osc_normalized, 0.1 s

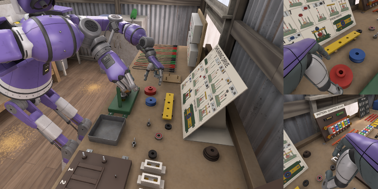R 584 -229 239, 50 26 -82, 46 -89 0, 25, tips 16 19 106, 16 74 108, 6 44 74, -10 40 66. L 602 112 63, -16 -40 -90, -93 38 0, 53, tips 15 0 125, 15 -93 126, 6 -44 74, -10 -40 66. Base. Camera 694 -679 529, -16 80 -58, 98 19 0

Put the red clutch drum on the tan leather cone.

[0.000, 0.000, 0.000, 0.000, 0.000, 0.000, 0.48, 0.000, 0.000, 0.000, 0.000, 0.000, 0.000, 0.000, 0.000, 0.000, 0.000, 0.000, 0.000, 0.009, 0.010, -0.010, -0.003, -0.005, 0.025, -0.10, 0.000, 0.000, 0.000, 0.000, 0.000, 0.000, 0.000, 0.000, 0.000, 0.000, 0.000, 0.000, 0.000, 0.000, 0.000]
